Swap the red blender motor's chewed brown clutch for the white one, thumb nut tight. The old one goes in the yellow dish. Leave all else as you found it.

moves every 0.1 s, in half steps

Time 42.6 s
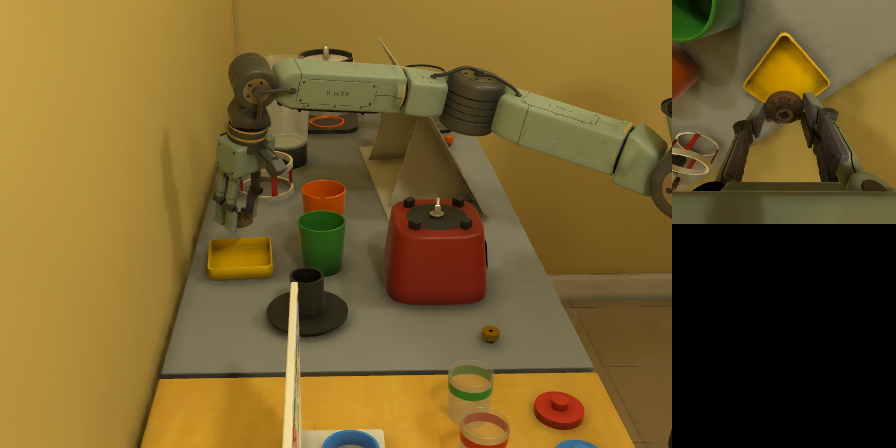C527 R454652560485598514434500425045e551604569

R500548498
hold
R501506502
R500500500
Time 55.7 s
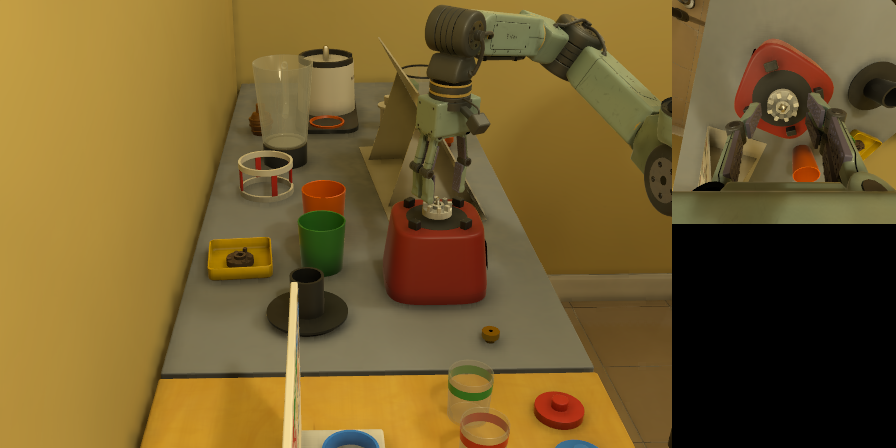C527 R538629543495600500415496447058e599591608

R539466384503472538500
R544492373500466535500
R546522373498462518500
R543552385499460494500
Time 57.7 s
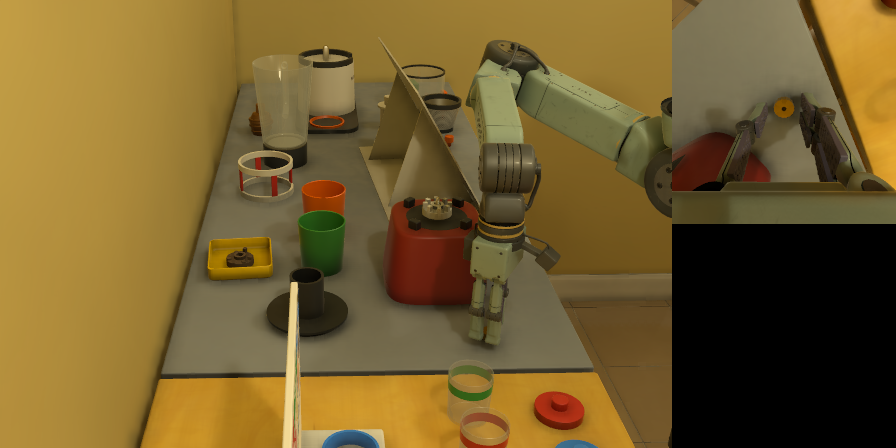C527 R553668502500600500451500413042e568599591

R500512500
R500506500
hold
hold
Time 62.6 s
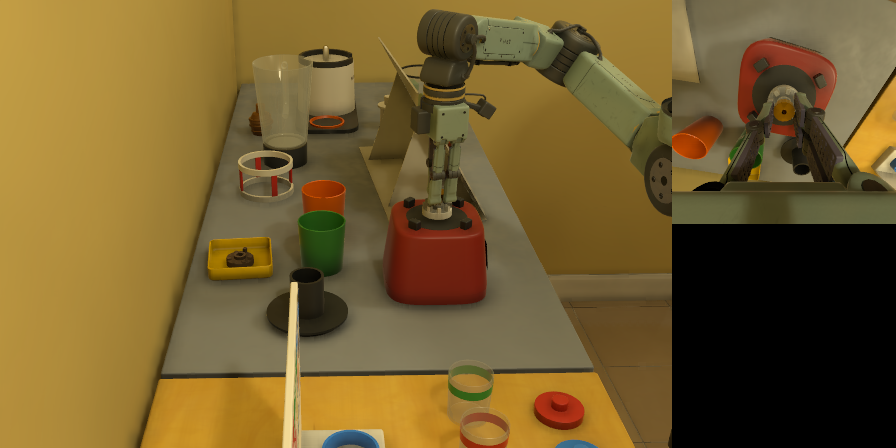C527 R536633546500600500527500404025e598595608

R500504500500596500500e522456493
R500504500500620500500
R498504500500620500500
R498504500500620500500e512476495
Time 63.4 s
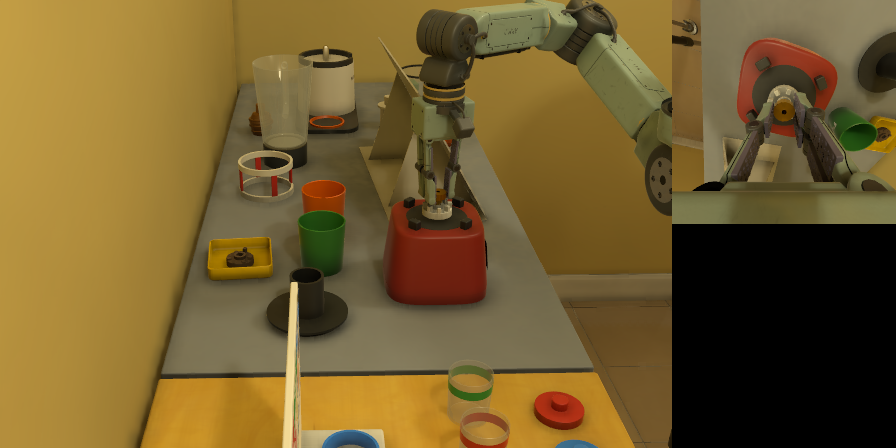C527 R537633547500600500402500478025e603584606

R498502500500624500500e502494499
R498502500500622500500e498504501
R496502499500624500500e500500500
R496502499500624500500e499496498
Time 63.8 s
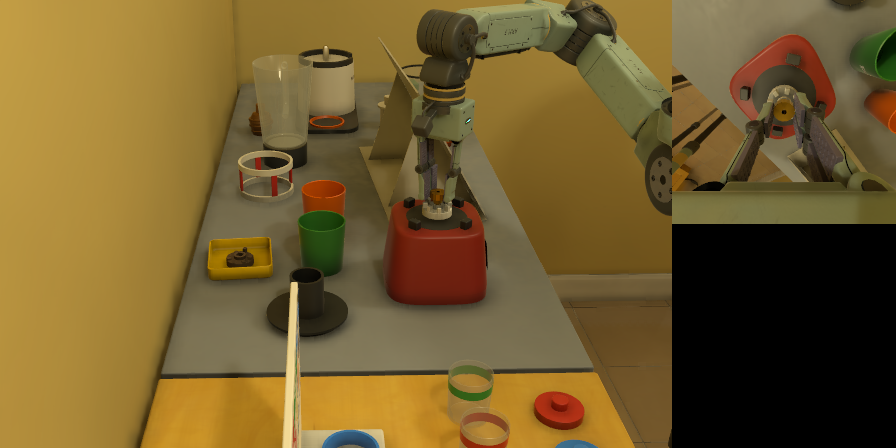C527 R537633547500600500422500562025e603584606

R496502499500622500500e498504501
R496502499500622500500e500498500
R496502499500620500500e500498500
R496502499500622500500e498506501
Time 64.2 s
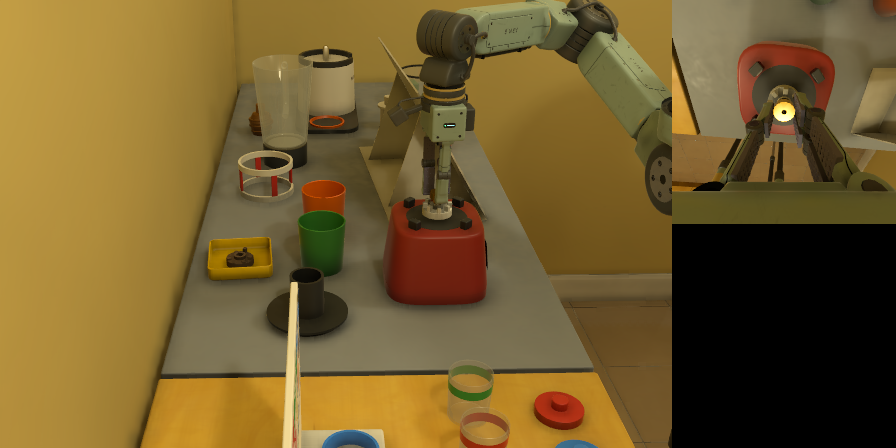C527 R537633546501600500498500600025e603583606

R496502501500620500500e500498498
R496502501502622500500e500500500
R496502501502624500500e498504501
R498502501502622500500e500502502
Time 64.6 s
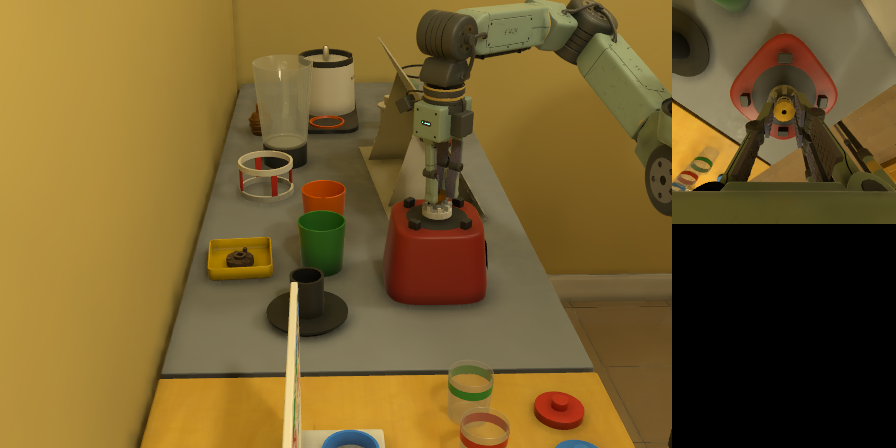C527 R537633546500600500575500566025e603584606

R498502501502624500500e498502501
R498502501502624500500e505488497
R498502501500616500500e502494499
R498502501500572500500
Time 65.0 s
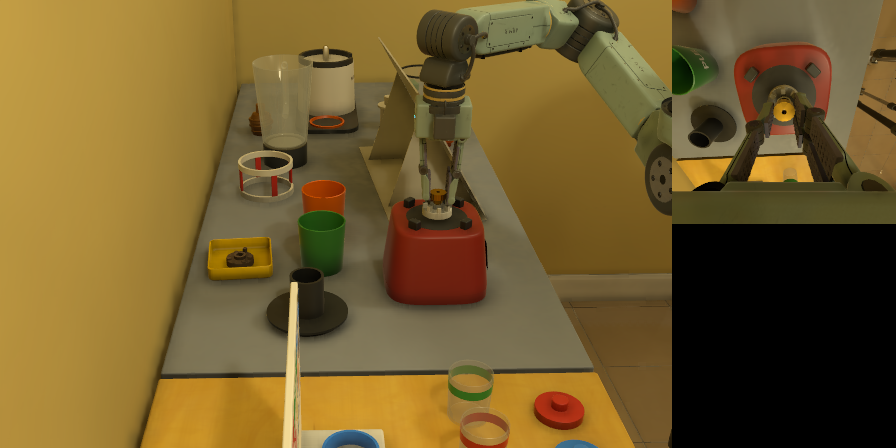C527 R537633546500600500599500486025e604583606

R498502501500530500512e498504501
hold
R498502500500492500500
R500500500502450500500
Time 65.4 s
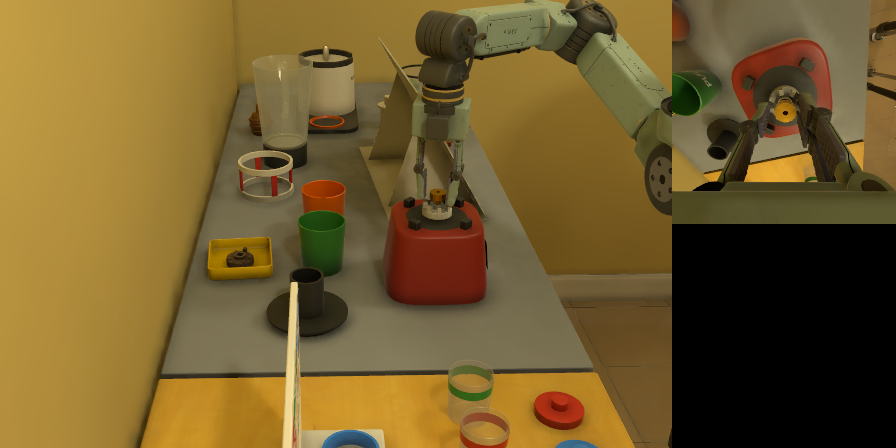C527 R536633547500600500597500474036e603584606

R502500500502408500500
R500500500500386500500
R500500500500382500500e486530505
R500500500500384500500e491516502
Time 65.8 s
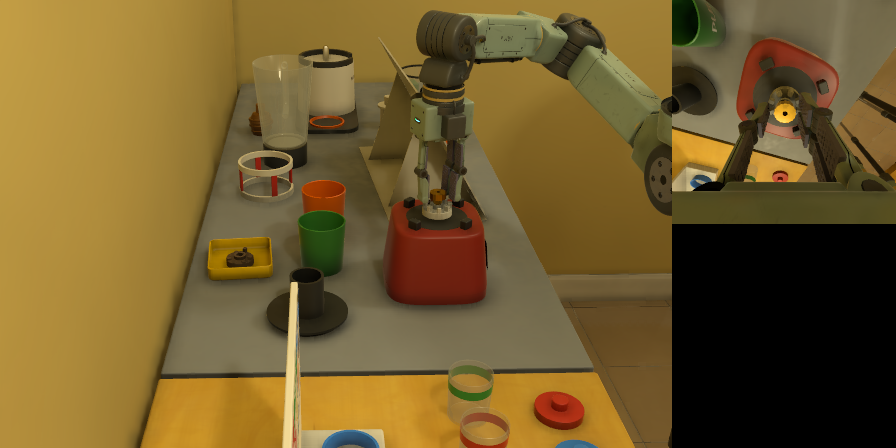C527 R536633547500600500587500549037e600592608

R500500500500384500500e498502500
R500500500500382500500e500500500
R500500500500382500500e498502500
R500500500500380500500e500496498
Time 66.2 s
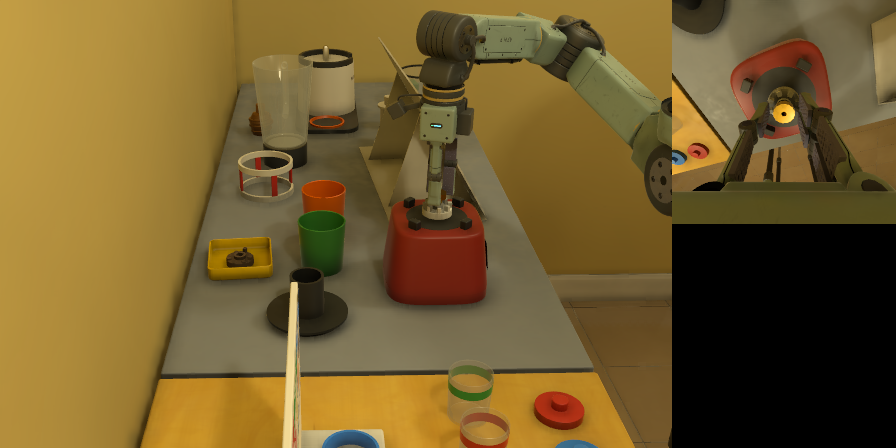C527 R536633546500600500520500598037e599592608

R500500500500384500500e498502500
R500500500500382500500e500498500
R500500500500384500500e500500500
R500500500500384500500e500500500
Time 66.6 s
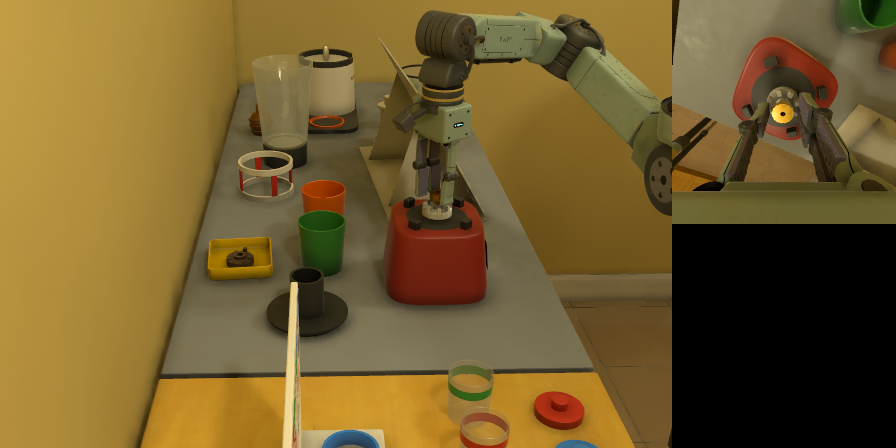C527 R536633547500600500439500580037e599592608

R500500500500382500500e502498500
R500500500500382500500e501502502
R502500500500380500500e500496498
R500500500500382500500e498502500
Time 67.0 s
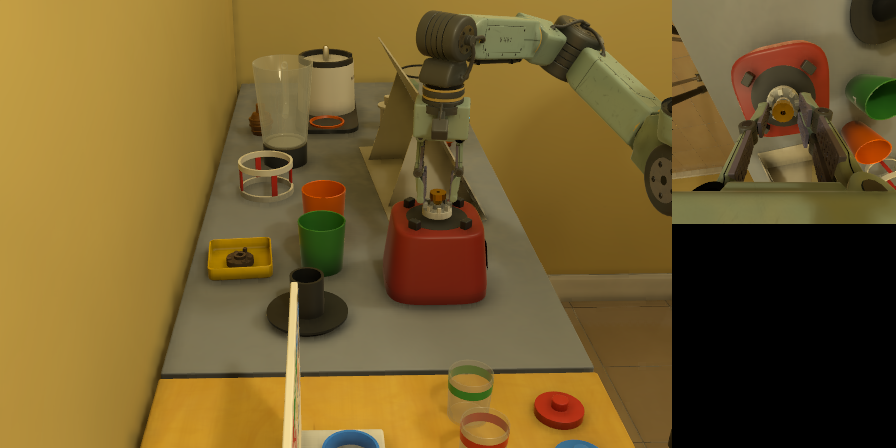C527 R536633547500600500400500505037e599592608

R500500500500384500500e502498500
R500500500500382500500e500500500
R500500500500382500500e500500500
R500500500500382500500e500500500
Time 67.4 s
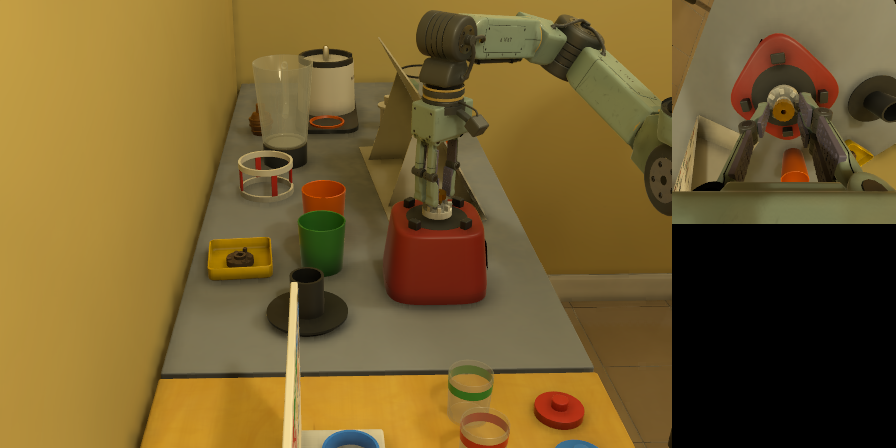C527 R536633547500600500423500436037e599592608

R500500500500382500500e498502500
R500500500500382500500e502498500
R500500500500388500477e496508501
R500500500500430500500
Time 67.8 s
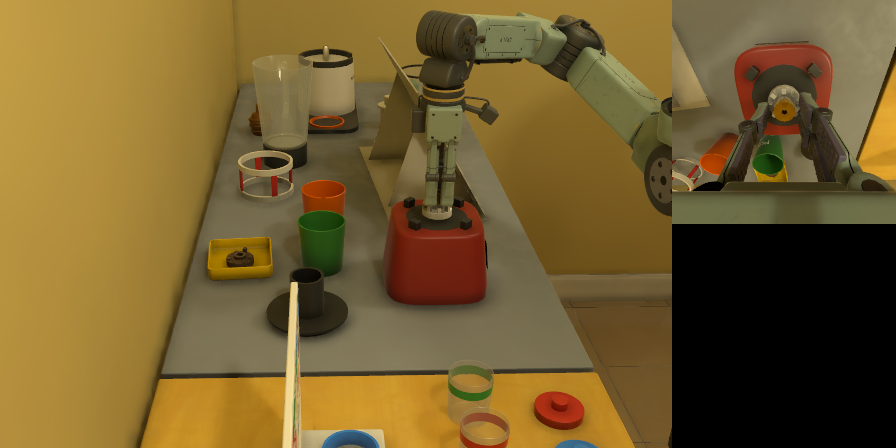C527 R536633547500600500507500400036e599593608

R500500500500472500500
R500500500
R500500500
hold
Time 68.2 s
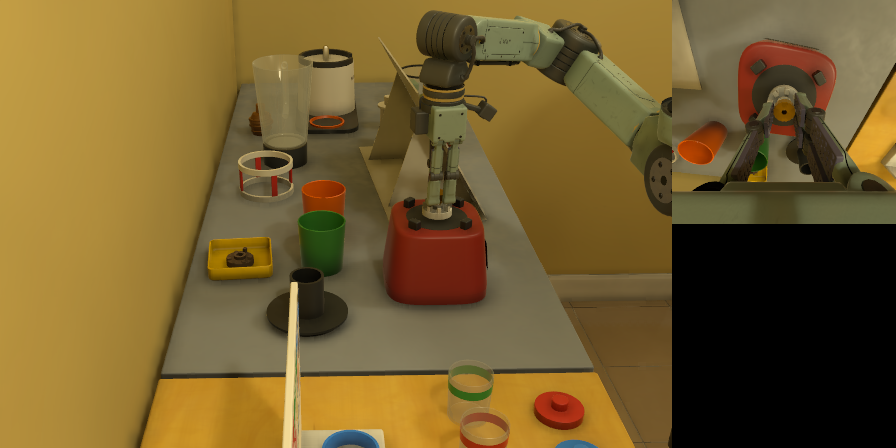C527 R536633546500600500520500402025e598594608

hold
hold
hold
R500500500500548500500
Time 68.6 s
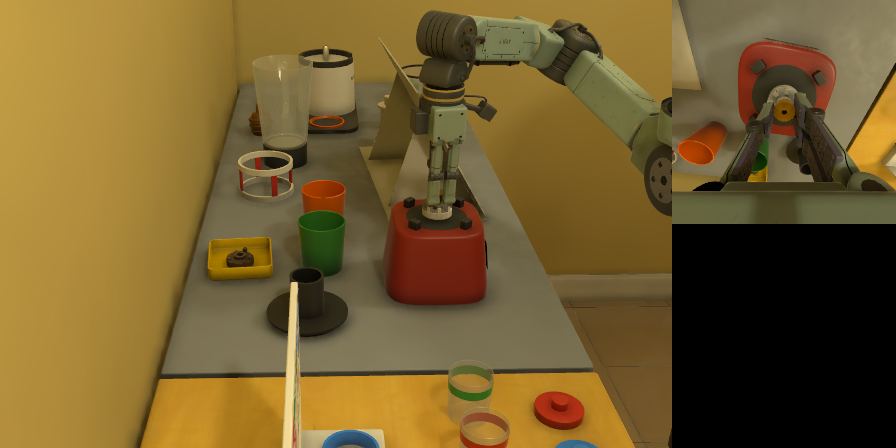C527 R536633546500600500519500402024e598594608

R500500500500596500500
R500500500500616500500e528442488
R500500500500620500500e524448487
R500500500500620500500e512474493
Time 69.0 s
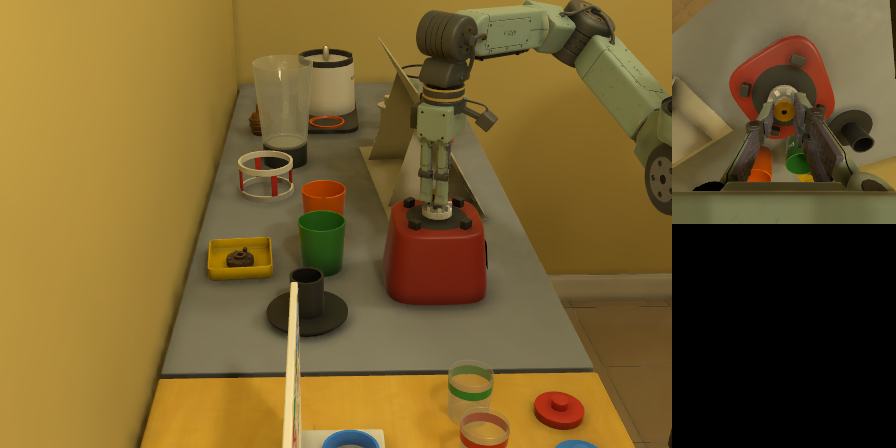C527 R536633547500600500446500416024e603584606

R498500500500618500500e498502500
R499500498500618500500e500498498
R499500498500620500500e497498497
R499500498500618500500e495508503
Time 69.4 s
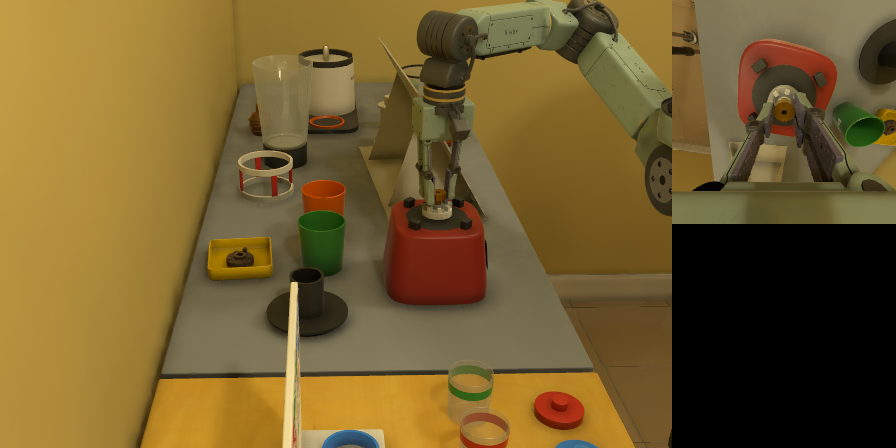C527 R537633547500600500401500487024e604584606

R498500500500616500500e498498500
R496500499500616500500e498500500
R496500499500618500500e496506501
R496500499500618500500e498500500
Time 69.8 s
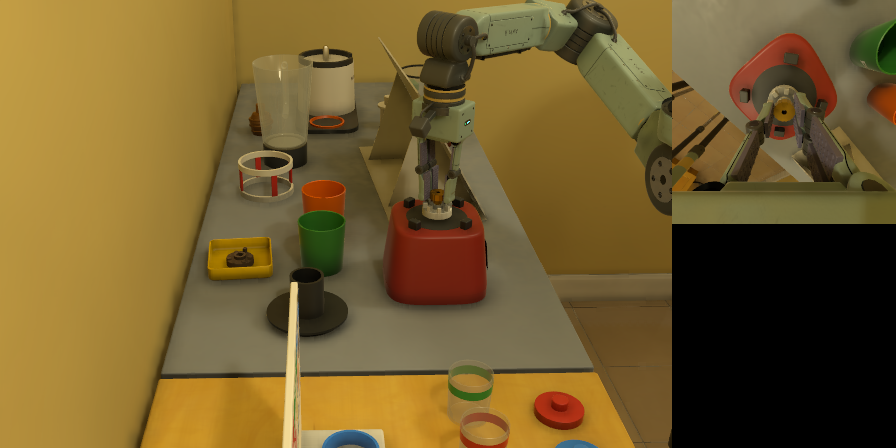C527 R537633547500600500418500558024e603584606

R496500499500620502500e498502500
R496500499500620502500e498506501
R496500501500618502500e500500500
R496500501500618502500e500500500
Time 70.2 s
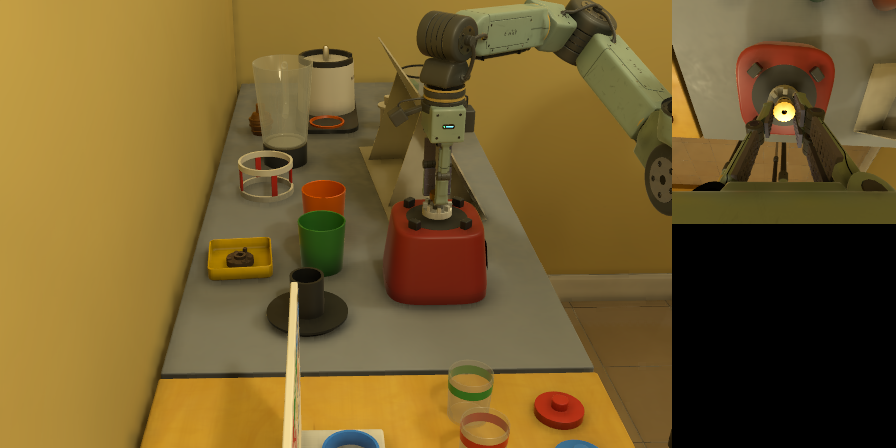C527 R537633546501600500502500600024e603584606

R496498501500618502500e497500497
R496498501500620500500e498502500
R496498501502618500500e500502502
R496498501502618500500e502494499
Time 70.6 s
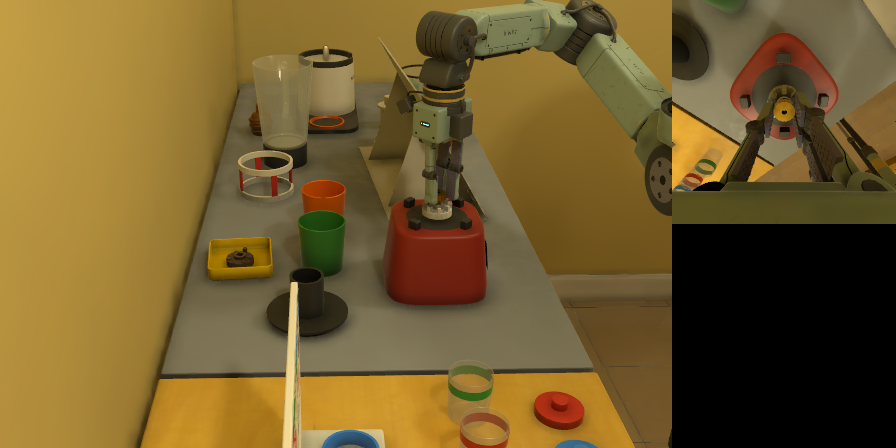C527 R537633546501600500577500563024e603584606

R498498501502618500500e500498500
R498498501502618500500e505486495
R498498501502612500500e502494499
R498498501500572500500e498504501
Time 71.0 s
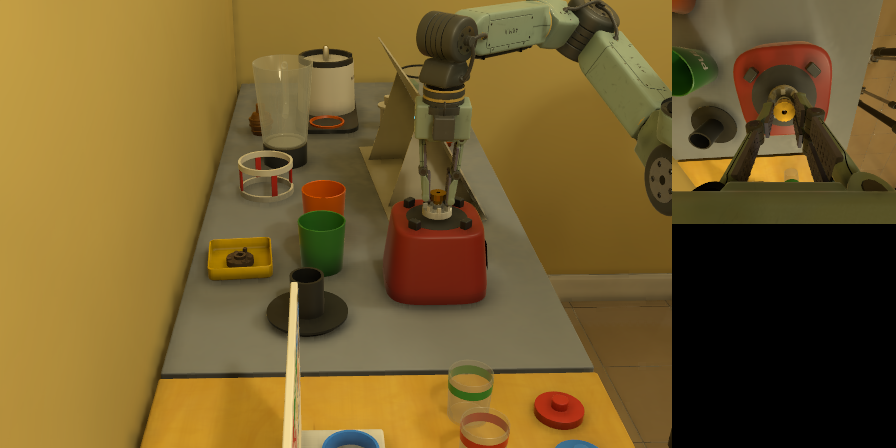C527 R537633546500600500599500485024e604583606

R500498502500528500512
hold
R500498502502492500500
R500500500500450500500
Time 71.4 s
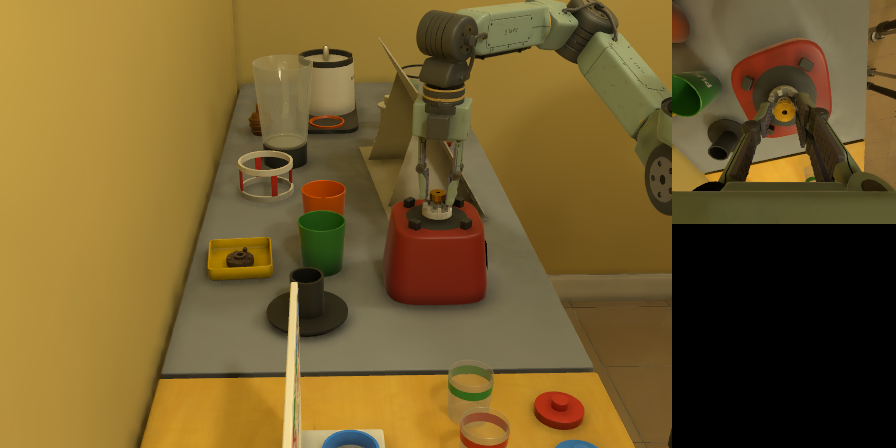C527 R536633546500600500597500474035e603583606

R500500500500408500500e478548513
R498502500500388500500
R498502500500380500500e484528504
R500500500500384500500e496510501
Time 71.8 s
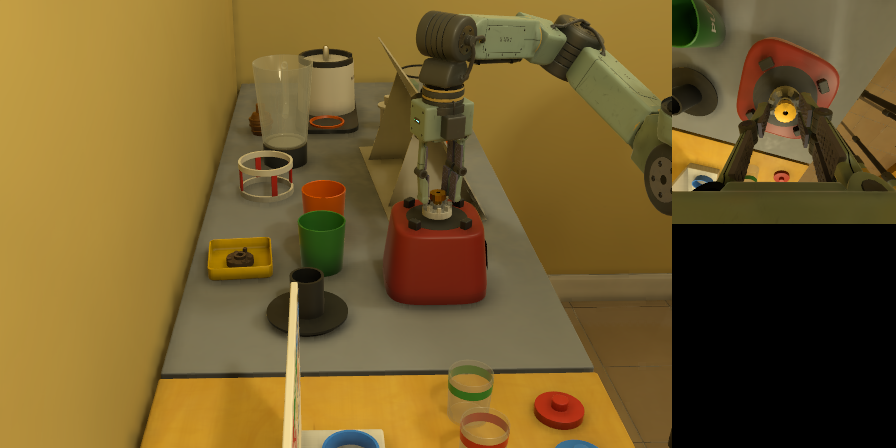C527 R536633546500600500588500547037e599592608

R502498500500382500500e502500500
R500500500500382500500e500500500
R500500500502380500500e498500500
R500500500500384500500e500496498
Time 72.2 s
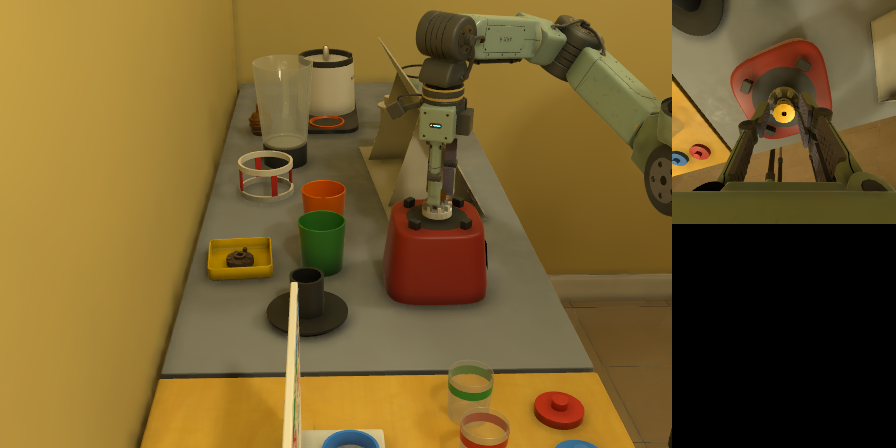C527 R536633546500600500522500598037e599592608

R500500500500382500500e498502500
R500500500500382500500e502498500
R500500500500382500500e500500500
R500500500500382500500e500500500
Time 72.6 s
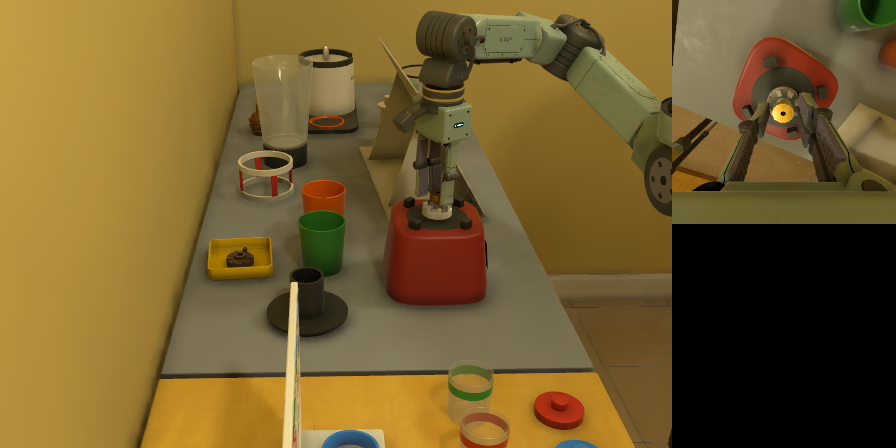C527 R536633547500600500440500580037e599592608

R500500500500382500500e502498500
R500500500500384500500e500500500
R500500500500382500500e502498500
R500500500500384500500e498502500
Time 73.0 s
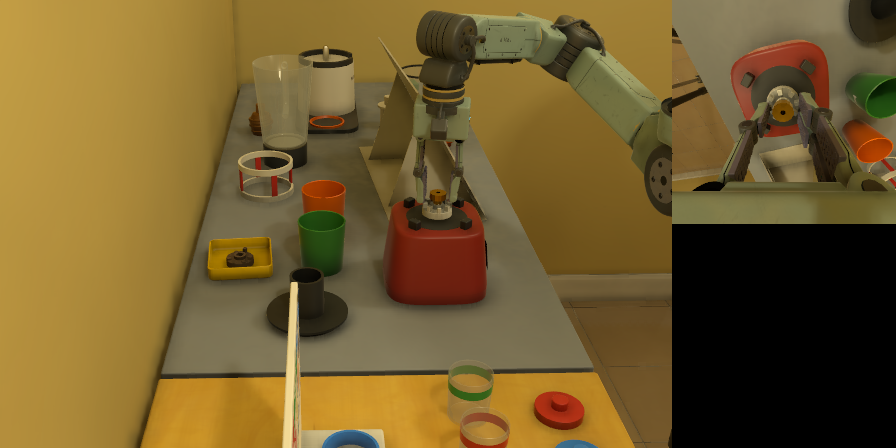C527 R536633546500600500400500507037e599592608

R500500500500382500500e500500500
R500500500500380500500e500500500
R500500500500380500500e500500500
R500500500500382500500e502494499
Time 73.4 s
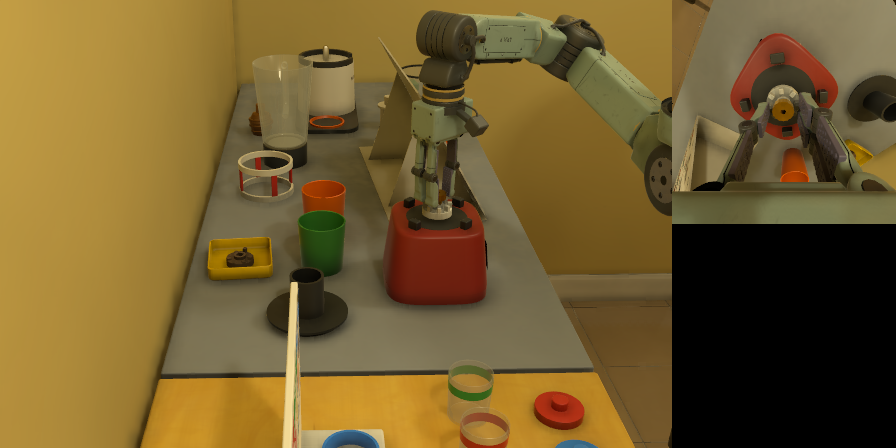C527 R536633546500600500430500428037e599592608

R500500500500384500500e498502500
R500500500500382500500e500500500
R500500500500388500477e496508501
R500500500500428500500
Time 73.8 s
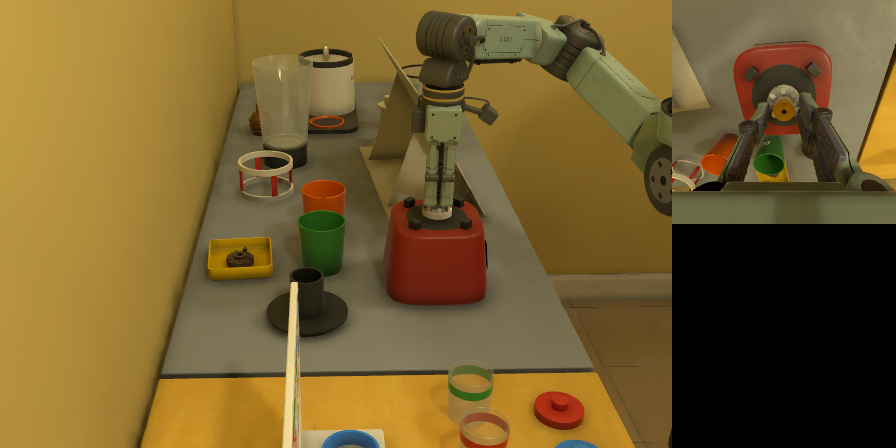C527 R536633546500600500497500400037e599593608

R500500500500472500500
hold
hold
hold
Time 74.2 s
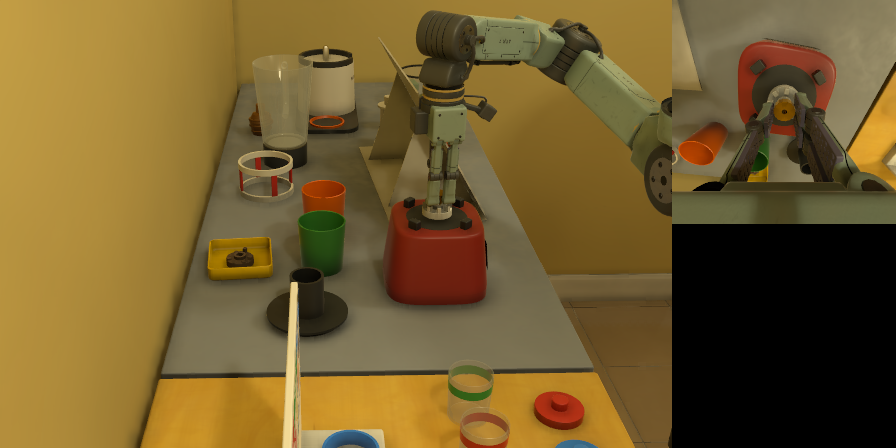C527 R536633546500600500519500402025e599594608

hold
R500500500500548500500
R500500500500596500500
R500500500500616500500
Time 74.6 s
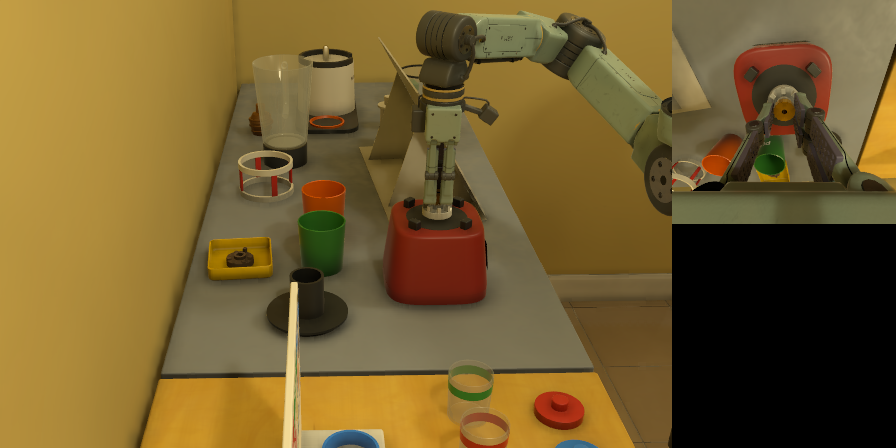C527 R536633547500600500485500401025e600590608

R500500500500618500500
R500500498500620500500e513470491
R499500498500620500500e498500500
R499500498500620500500e498500500
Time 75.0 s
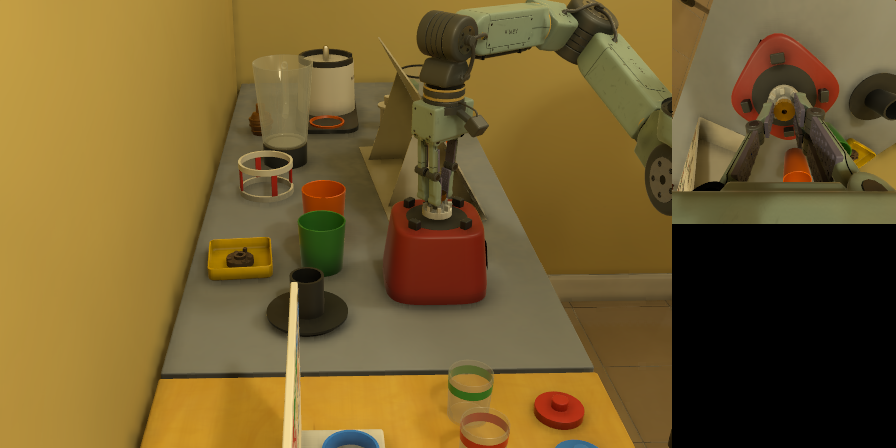C527 R537633547500600500421500438024e603584606

R499500498500618500500e498498500
R499500498500616500500e494506501
R497500497500620500500e499498498
R497500497500618500500e498500500
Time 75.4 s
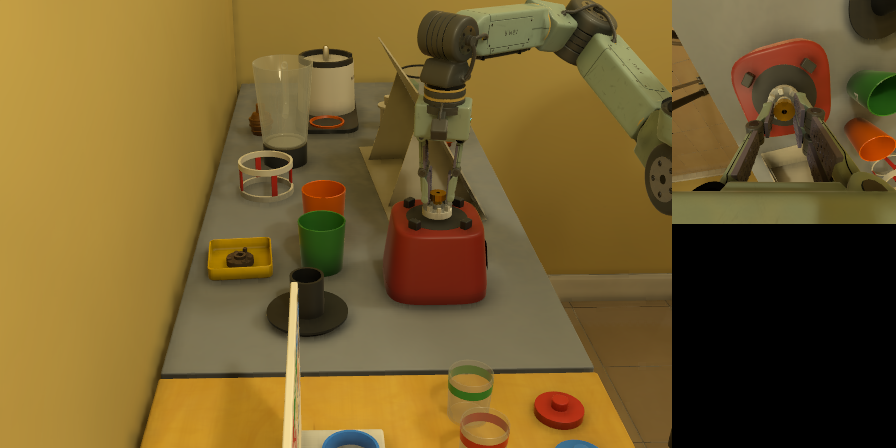C527 R537633547500600500402500520024e603584606

R496500499500616500500e495508503
R496500499500616502500e498500500
R496500499500620502500e500502500
R496500499500618502500e502496499
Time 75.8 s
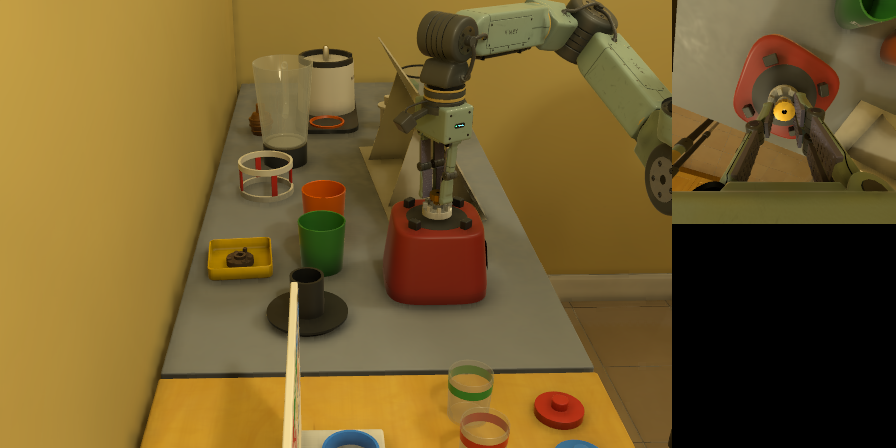C527 R537633546501600500451500587024e603584606

R496500501500618502500e500500500
R496500501500618502500e497508503
R496500501500618502500e500500500
R496500501500618502500e500502500
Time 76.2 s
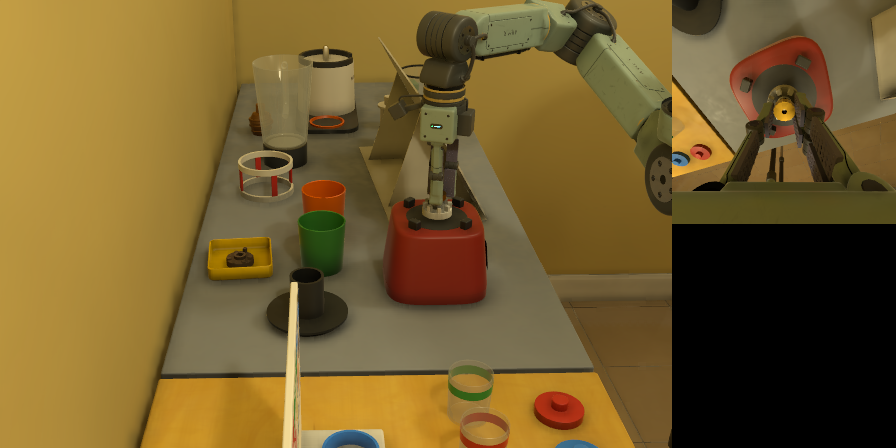C527 R537633546501600500543500590024e603584606

R496500501501620502500e498506501
R495500503502616500500e502498500
R497500503500620500500e500500500
R497500503500620500500e503488495
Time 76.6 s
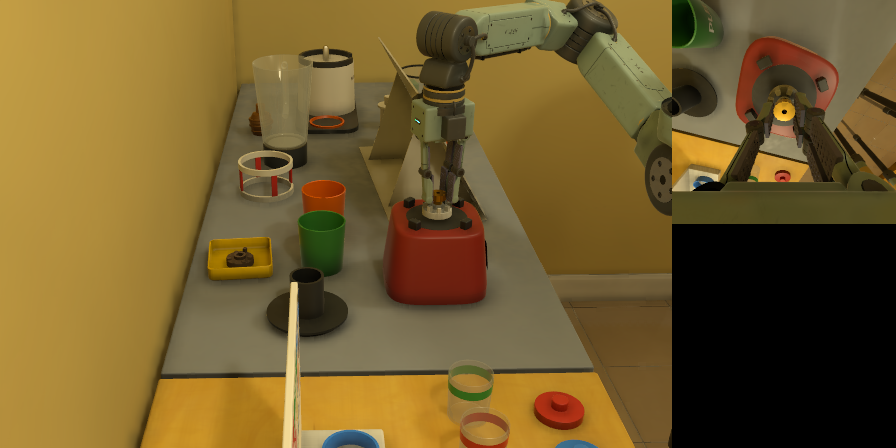C527 R537633546500600500597500526024e603584606

R497500503502612500500e500496498
R498500501502570500500e497508503
R500500502500528500512
R500500502500504500500
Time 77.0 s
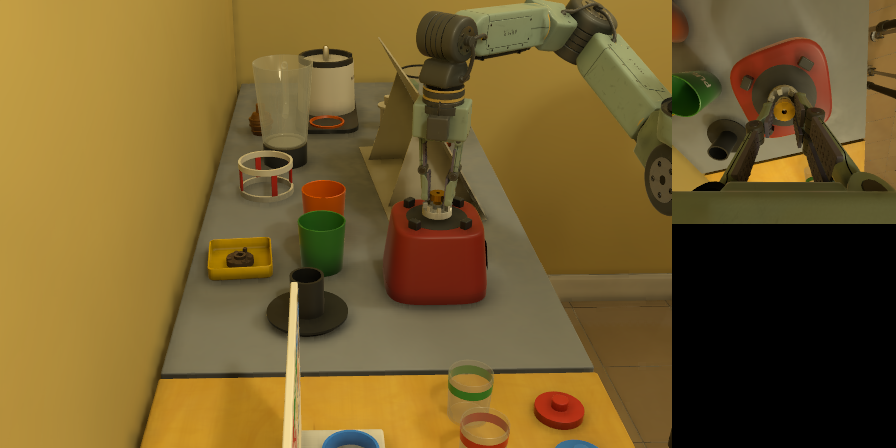C527 R536633546500600500596500472025e603584606

R500500502500490500500
R500500500500450500500
R500500500500408500500
R500502500502386500500
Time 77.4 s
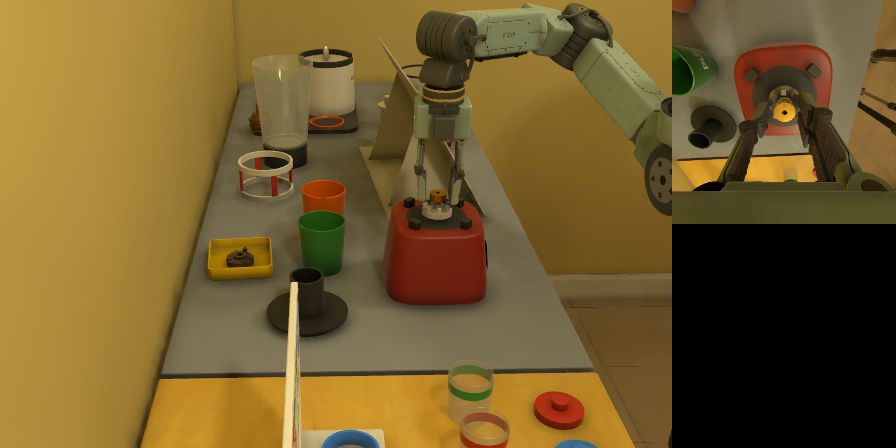C527 R536633546500600500600500506037e601588607

R500500500500384500500e486528505
R500500500500382500500e493514502
R500500500500382500500e498502500
R500500500500380500500e500498500
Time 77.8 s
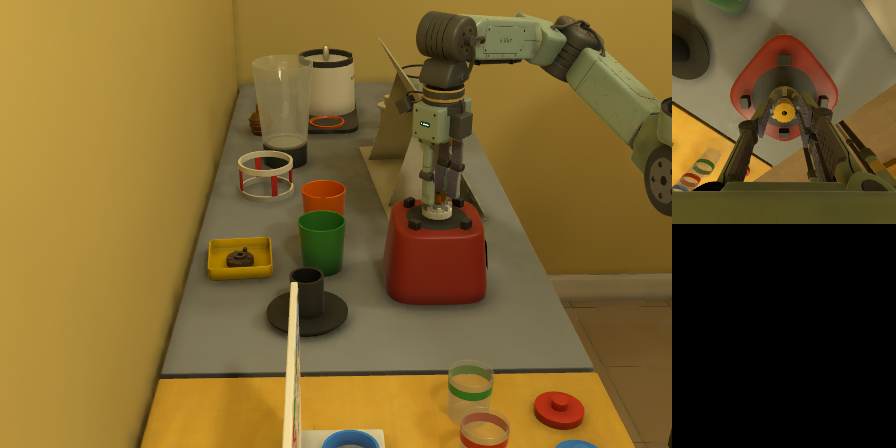C527 R536633546500600500560500580037e599592608

R500500500500384500500e500500500
R500500500500382500500e502496500
R500500500500382500500e498506501
R500500500500380500500e502498500
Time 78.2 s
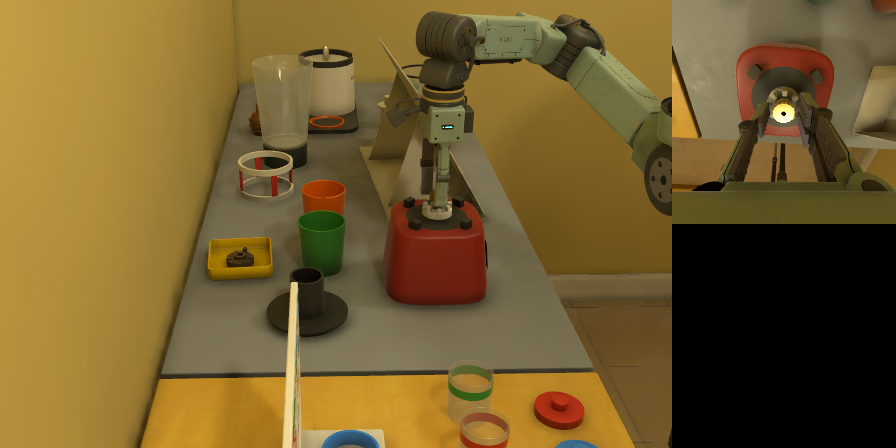C527 R536633546500600500479500598037e599592608

R500500500500382500500e502500500
R500500500500380500500e502498500
R500500500500380500500e502498500
R500500500500384500500e500500500
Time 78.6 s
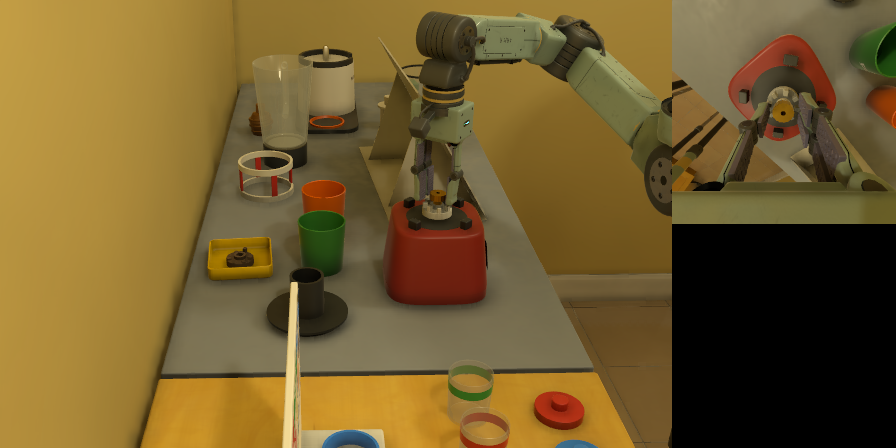C527 R536633546500600500412500547037e599592608

R500500500500384500500e502498500
R500500500500384500500e498502500
R500500500500380500500e500500500
R500500500500380500500e500500500
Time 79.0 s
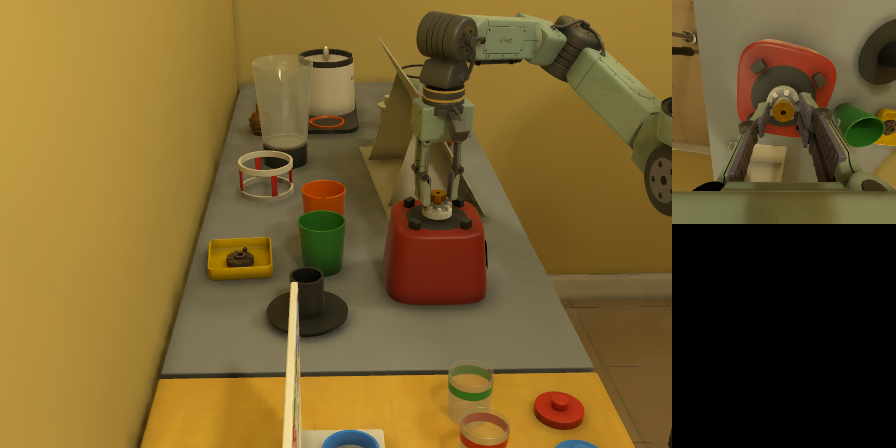C527 R536633546500600500406500466037e599592608

R500500500500380500500e500500500
R500500500500382500500e500496498
R500500500500384500500e498504500
R500500500500382500500e500500500
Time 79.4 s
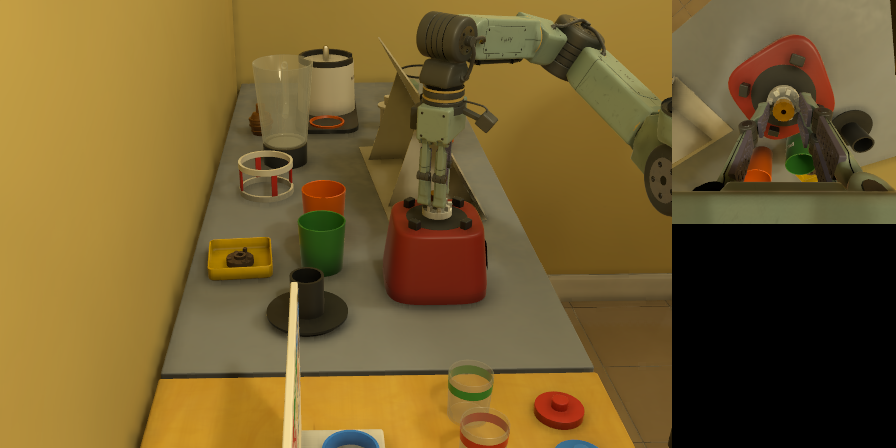C527 R536633546500600500465500406037e599592608

R500500500500390500477e496508501
R500500500500428500500
R500500500500472500500
hold
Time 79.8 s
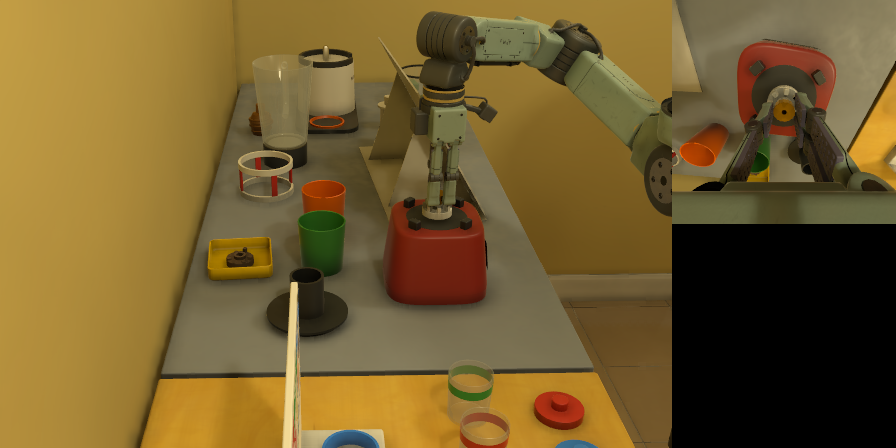C527 R536633546500600500518500402025e599594608

hold
R500500500500548500500
R500500500500596500500e521454491
R500500500500620500500
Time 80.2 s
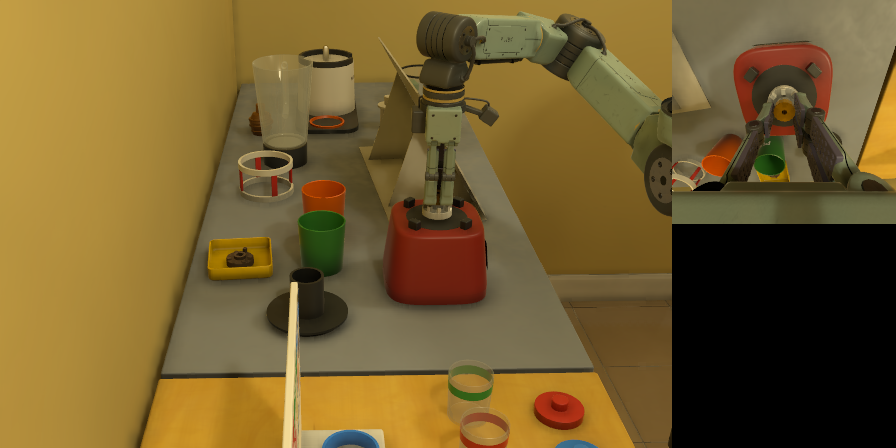C527 R536633547500600500485500401025e601590608

R500500500500620500500
R498500500500620500500e510474492
R498500500500620500500e496504501
R499500498500618500500e498500500
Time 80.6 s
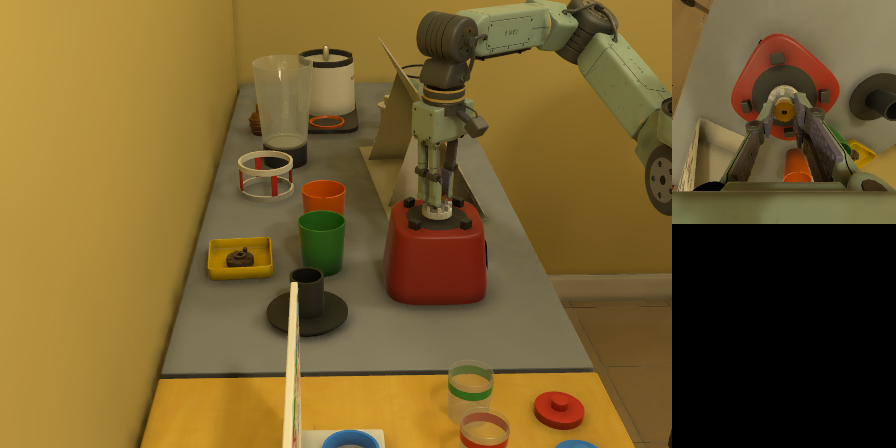C527 R537634547500600500415500447024e603584606

R499500498500618500500e498498500
R498500500500620500500e496506501
R496498499500618500500e498500500
R496498499500618500500e496500499
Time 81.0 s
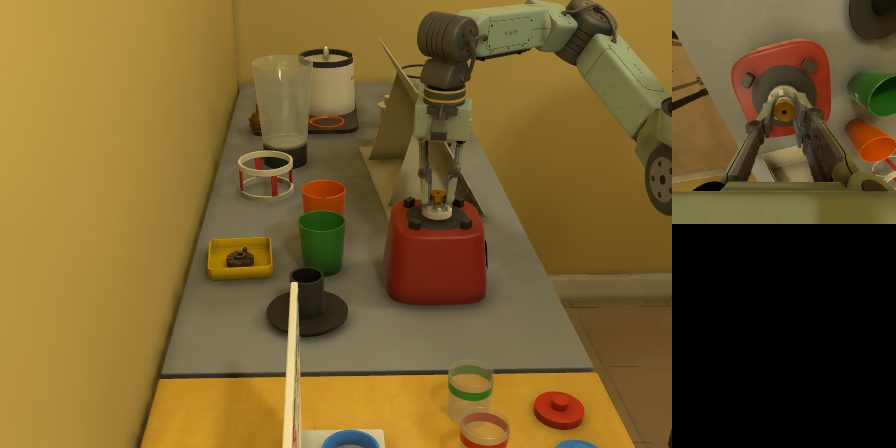C527 R537634547500600500405500530024e603584606

R496498499500618500500e496506501
R496498499500620500500e498500500
R496498499500618502500e498502500
R496498499500618502500e502494499
